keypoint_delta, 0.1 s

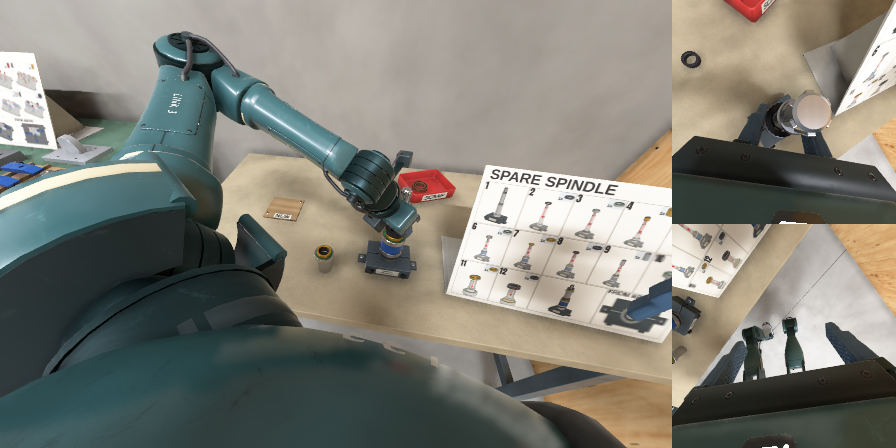R 365 230 57, 0 100 0, 69 0 -72, 110. L 137 357 344, 44 83 35, 62 0 -79, 45. Base. Head 46 46. Camera 505, 0 72 70, 100 0 0

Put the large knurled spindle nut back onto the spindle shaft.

R501500501500501499500501499 L488503522500500455548500458 B500500500
